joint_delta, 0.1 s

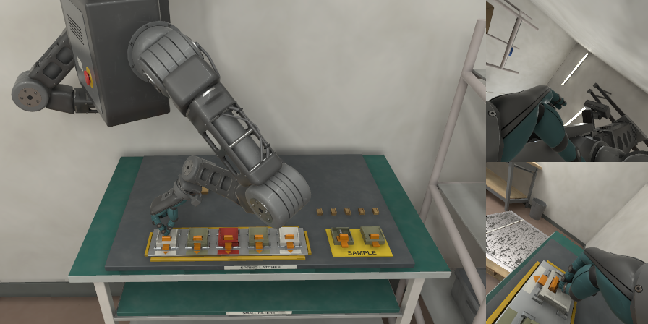R joints 29 47 -106 124 55 -56 -71, 27 -98 60, -1 0 -100, -87 49 1, 0, tips 15 45 123, 23 47 124, 6 46 123, -10 42 57. L joints -54 13 -7 138 155 -81 13, 146 147 518, -40 -20 90, -79 57 -22, 96, tips 15 12 123, 21 -106 124, 4 -106 125, -13 -107 122. Torso joints 565. Base. Camera -231 -990 873, 42 73 -54, 87 -50 0

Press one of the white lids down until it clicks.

R501504500506499499501501t504526486i497488494m499490494r500501498 L500500500499500500500500t500500500m500500500 B500500500
